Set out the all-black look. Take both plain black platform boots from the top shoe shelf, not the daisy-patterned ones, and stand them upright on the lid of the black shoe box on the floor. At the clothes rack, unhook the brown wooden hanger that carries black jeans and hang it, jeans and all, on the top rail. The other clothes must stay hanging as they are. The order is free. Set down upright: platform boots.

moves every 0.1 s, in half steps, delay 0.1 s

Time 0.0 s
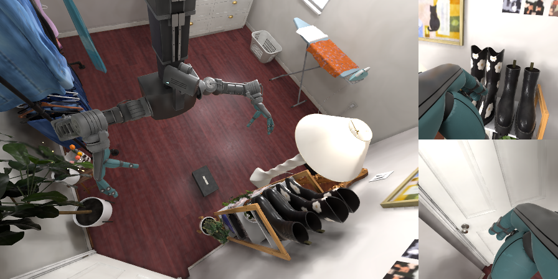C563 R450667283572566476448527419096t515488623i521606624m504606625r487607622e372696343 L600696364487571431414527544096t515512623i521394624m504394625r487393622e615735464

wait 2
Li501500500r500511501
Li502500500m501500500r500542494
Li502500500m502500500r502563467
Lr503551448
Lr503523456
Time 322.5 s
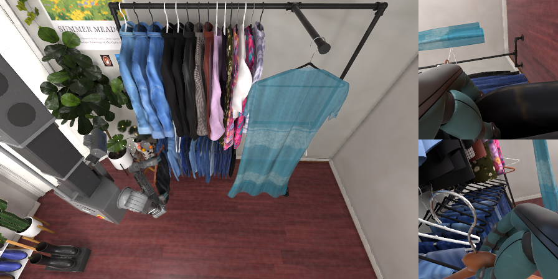C550 R384836484505557582600496497014t515532624i523561625m506560625r490543556e401859382 L390934450524544587403514520001t515466626i522449626m505451625r488453621e284858421

R502500509 L500500500
R501500514 L500500510
R501498517497500500500 L501498517
R501498517 L500500520
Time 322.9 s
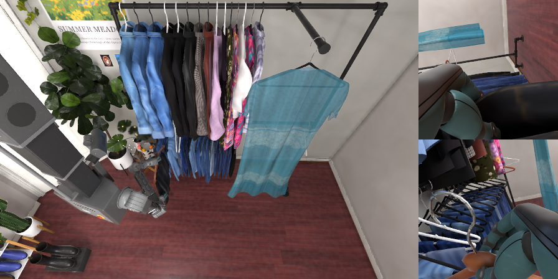C550 R384837485505557582600496497014t515532624i523561625m506560625r490543556e400859383 L390934449524544587403514520001t515466626i522449626m505451625r488453621e284858421

R501498517 L502500519
R501500514e503496513 L502498516
R501498514e504496515 L502498516
R501498514 L501500517
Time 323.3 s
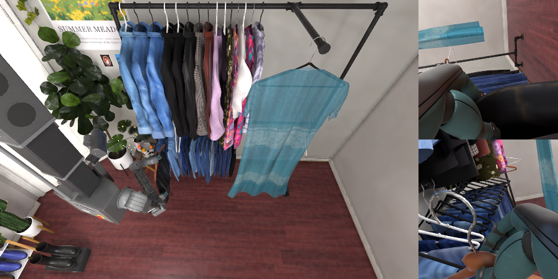C550 R384837489505558581600496497014t515532624i523561625m506560625r490543556e400858386 L390934453524544587403514520001t515466626i522449626m505451625r488453621e285858423

R501498517 L501500517
R501500514 L500500516
L500500510
R500498497497500500500
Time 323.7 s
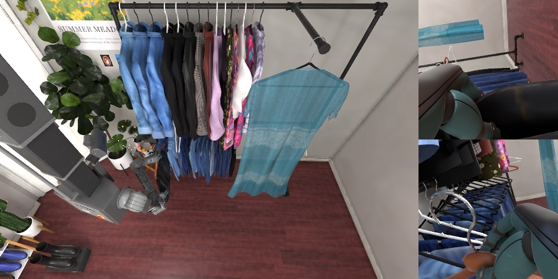C550 R384838492505558581600496497014t515532624i523561625m506560625r490543556e400857388 L390934456524544587403514520001t515466626i522449626m505451625r488453621e285858424

R500498487 L501498494
R500498484 L501498489
R499498483 L500500484
R499498483 L501498482
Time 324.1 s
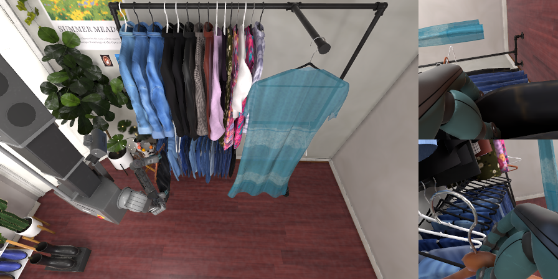C550 R384838491505559581600496497014t515532624i523561625m506560625r490543556e400858387 L390934456524544587403514520001t515466626i522449626m505451625r488453621e285858424

R500498484 L501498482
R500498484 L499500483
R500496484 L500500484
R500498484 L500498484
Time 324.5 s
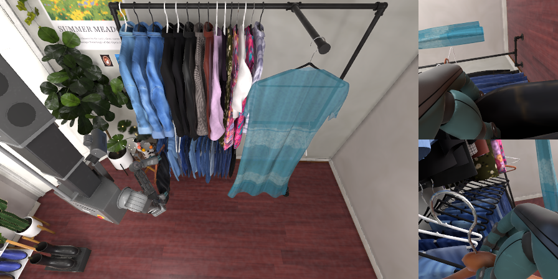C550 R384838487505559581600496497014t515532624i523561625m506560625r490543556e400858385 L390934452524544587403514520001t515466626i522449626m505451625r488453621e284858422

R500498484 L502498483
R499498483 L499500483
R499498483 L499500483
R499498483 L499500483
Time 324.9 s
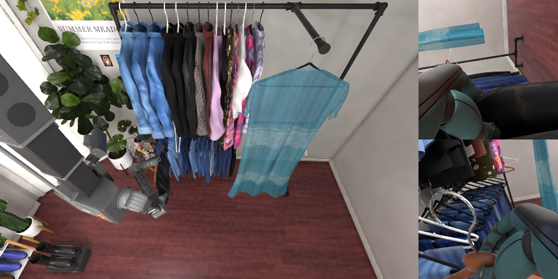C550 R384838484505559581600496497014t515532624i523561625m506560625r490543556e401859382 L390934449524544587403514520001t515466626i522449626m505451625r488453621e284859421

R500496484e508500494 L500500484
R500498484 L502498483
R500498484 L500498484
R500498484t503529488m500486492 L499500483
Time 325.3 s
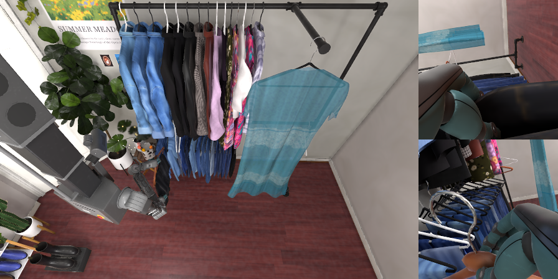C550 R384838480505559581600496497014t515532624i523561625m506560625r490543556e402859380 L390934445524544587403514520001t515466626i522449626m505451625r488453621e284859419

R500498487 L499500486
R500498490 L501500489
hold
hold
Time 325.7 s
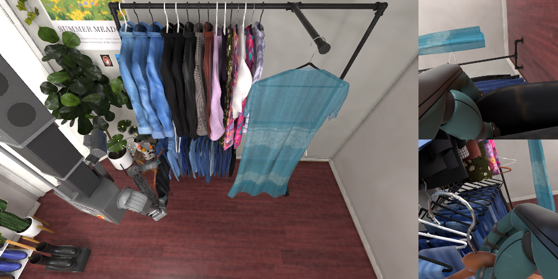C550 R384838478505559581600496497014t514532624i523561625m507560625r490543556e402859378 L390934442524544587403514520001t515466626i522449626m505451625r488453621e284859417

hold
hold
hold
hold
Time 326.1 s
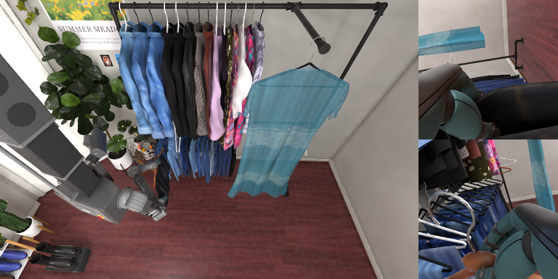C550 R384838477505559581600496497014t514532624i523561625m507560625r490543556e402859378 L390934442524544587403514520001t515466626i522449626m505451625r488453621e284859417

hold
R500494500 L500500500
R500492500503500500500 L500504500
R502488499i499488496m498485492 L500506503
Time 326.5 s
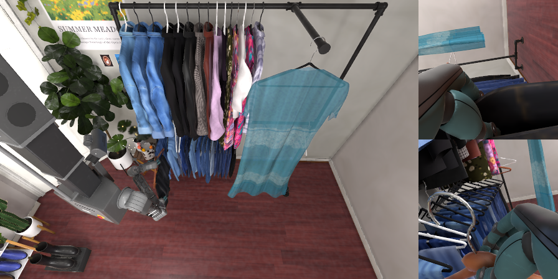C550 R384838477505559581600496497014t514532624i523561625m507560625r490543556e402859378 L390934442524544587403514520001t515466626i522449626m505451625r488453621e284859417

R503486498504502499500 L501508502
R502482499504502499500 L501508502
R502482499504500499500 L501508502499502498500
R502482499504500499500 L501508502
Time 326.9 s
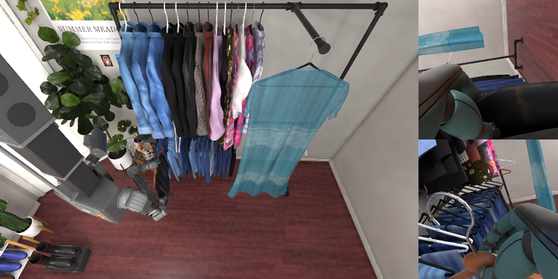C550 R384835477506556583600496496014t514532624i524561625m505560625r490543556e402859378 L390936443524544587403514520001t515466626i522449626m505451625r488453621e285859417

R503484500504500499500 L501510502
R503486500503500500500 L501508502
R502490499503500500500 L501506502t504461482m500507496r500502499
Lt503473489i498510495m499500498r499495500
